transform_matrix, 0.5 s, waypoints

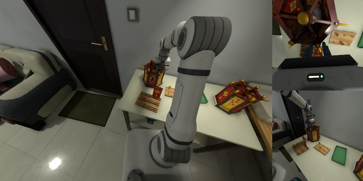R 598 -9 210, 0 0 -100, -2 -100 0, 32. Base. Camera -1 154 706, 62 3 -79, 5 -100 0
matrix: 1.000 -0.021 0.002 0.598 -0.021 -1.000 0.001 -0.009 0.002 -0.001 -1.000 0.210; gripper: 0.032
base: 0.000 0.000 0.000

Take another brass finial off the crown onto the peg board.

matrix: 1.000 -0.010 0.005 0.598 -0.010 -1.000 -0.005 -0.009 0.005 0.005 -1.000 0.206; gripper: 0.000
